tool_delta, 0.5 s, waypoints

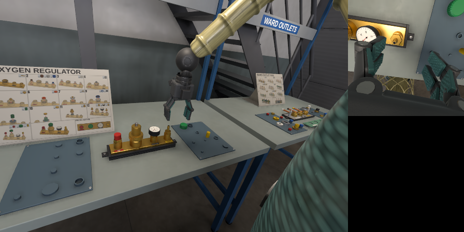R 57 302 612, -1 100 -1, 95 2 32, 80. Camera 1334, 6 45 89, 99 -14 0

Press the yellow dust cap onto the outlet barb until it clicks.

R521697551499500501500
